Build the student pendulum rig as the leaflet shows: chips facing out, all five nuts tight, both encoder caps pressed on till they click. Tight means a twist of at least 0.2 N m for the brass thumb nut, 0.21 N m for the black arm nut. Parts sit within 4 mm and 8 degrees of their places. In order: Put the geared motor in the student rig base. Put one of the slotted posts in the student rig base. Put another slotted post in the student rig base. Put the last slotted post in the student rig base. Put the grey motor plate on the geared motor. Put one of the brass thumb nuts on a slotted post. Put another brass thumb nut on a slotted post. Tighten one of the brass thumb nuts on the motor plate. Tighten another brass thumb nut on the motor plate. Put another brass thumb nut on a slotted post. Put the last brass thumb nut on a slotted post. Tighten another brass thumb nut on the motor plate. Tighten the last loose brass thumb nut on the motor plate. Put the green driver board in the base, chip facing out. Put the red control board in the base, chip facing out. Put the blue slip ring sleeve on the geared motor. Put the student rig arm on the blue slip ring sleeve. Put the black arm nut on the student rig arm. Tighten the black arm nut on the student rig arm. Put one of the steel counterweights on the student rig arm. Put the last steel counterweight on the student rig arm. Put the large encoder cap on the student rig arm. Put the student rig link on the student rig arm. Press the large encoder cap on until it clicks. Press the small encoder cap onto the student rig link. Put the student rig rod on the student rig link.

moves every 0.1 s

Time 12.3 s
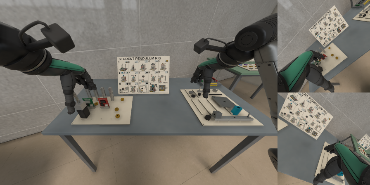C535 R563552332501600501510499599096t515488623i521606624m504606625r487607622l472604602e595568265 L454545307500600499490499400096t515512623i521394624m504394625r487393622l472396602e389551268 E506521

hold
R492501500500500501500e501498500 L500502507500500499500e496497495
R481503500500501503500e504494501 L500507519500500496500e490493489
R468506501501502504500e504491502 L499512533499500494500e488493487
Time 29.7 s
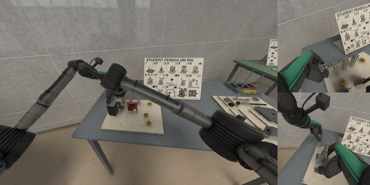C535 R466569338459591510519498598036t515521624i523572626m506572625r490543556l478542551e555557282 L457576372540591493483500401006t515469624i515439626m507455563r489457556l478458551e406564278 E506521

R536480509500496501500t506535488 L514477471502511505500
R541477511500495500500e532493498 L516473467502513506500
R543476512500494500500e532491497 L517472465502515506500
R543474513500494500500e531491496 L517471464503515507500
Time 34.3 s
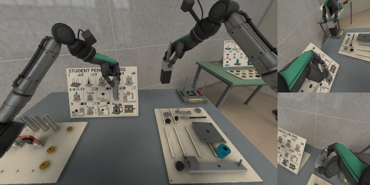C535 R535534359458591497491499600036t515521624i524571626m506572626r490543556l478542551e586541274 L472550338514598488439499420006t515469624i515439626m507455563r489457556l478458551e399555278 E506521

B534441489
B532444489
B529448490
B527452491
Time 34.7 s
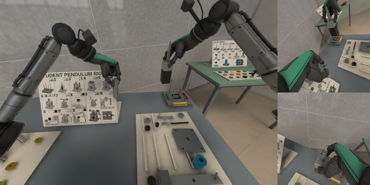C535 R535534359458590497491499600036t516521624i524571626m506572625r490543556l478542551e586541274 L472550338514598488439499420006t515469624i515439626m507455563r489457556l478458551e399555278 E506521

B525457492
B522462493
B519467494
B516472495
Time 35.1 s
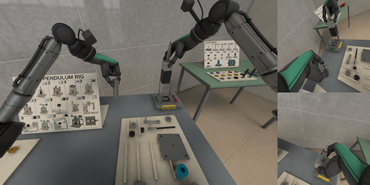C535 R535534359458590497491499600036t516521624i524571626m506572625r490543556l478542551e587541275 L472550338514598488439499420006t515469624i515439626m507455563r489457556l478458551e400555279 E506521

B512479496
B508485497
B505491498
hold
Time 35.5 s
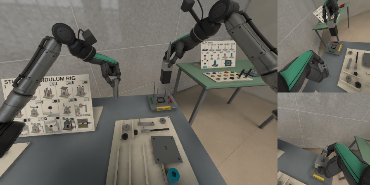C535 R535534359457590497491499600036t516521624i524571626m506572625r490543556l478542551e589541275 L472550338514598488439499420006t515469624i515439626m507455563r489457556l478458551e402555280 E506521

hold
hold
hold
hold
